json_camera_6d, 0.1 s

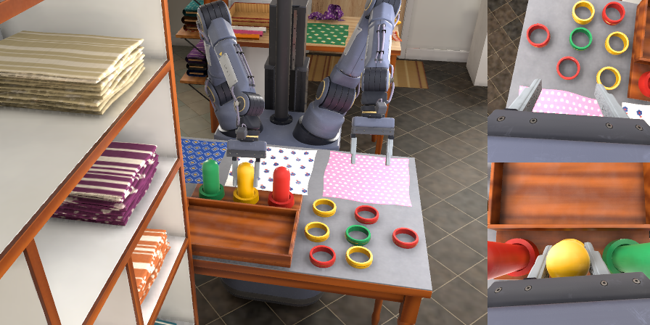R 5 58 1482, -5 100 6, -99 -5 10, 48. L 355 -5 1434, -4 100 6, -99 -5 11, 84. Base. Camera 940, -2 -84 -55
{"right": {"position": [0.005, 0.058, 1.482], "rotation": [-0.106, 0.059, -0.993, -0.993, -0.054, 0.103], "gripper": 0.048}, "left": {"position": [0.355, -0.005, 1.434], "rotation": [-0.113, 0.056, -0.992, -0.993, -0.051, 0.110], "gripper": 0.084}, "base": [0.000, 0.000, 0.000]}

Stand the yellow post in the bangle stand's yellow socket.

{"right": {"position": [0.005, 0.061, 1.485], "rotation": [-0.107, 0.059, -0.993, -0.993, -0.054, 0.103], "gripper": 0.038}, "left": {"position": [0.355, -0.005, 1.434], "rotation": [-0.113, 0.056, -0.992, -0.993, -0.051, 0.110], "gripper": 0.084}, "base": [0.000, 0.000, 0.000]}
